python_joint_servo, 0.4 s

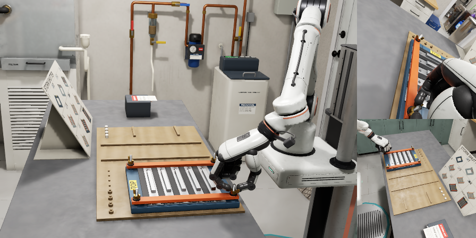R joints -59 9 121 -65 59 92, 421 361 53, 1 0 -100, 96 -27 1, 4, tips 21 47 155, 26 82 156, 9 62 101, -14 57 91, -30 56 82. Torso joints 475. Base. Camera 795 1361 645, -19 -92 -34, -98 18 5
arm.servo_j([-1.030, 0.164, 2.106, -1.136, 1.026, 1.605])
arm.gripper.move(0.004)
arm.move_thumb(0.021, 0.047, 0.155)
arm.move_index(0.026, 0.082, 0.156)
arm.move_middle(0.009, 0.062, 0.101)
arm.move_ring(-0.014, 0.057, 0.091)
arm.move_little(-0.030, 0.056, 0.082)
torso.move(0.475)
base.move(0.000, 0.000, 0.000)

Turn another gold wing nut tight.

arm.servo_j([-1.058, 0.327, 1.884, -1.093, 1.419, 1.743])
arm.gripper.move(0.000)
arm.move_thumb(0.025, 0.054, 0.152)
arm.move_index(0.027, 0.078, 0.153)
arm.move_middle(0.009, 0.062, 0.095)
arm.move_ring(-0.014, 0.058, 0.084)
arm.move_little(-0.030, 0.058, 0.078)
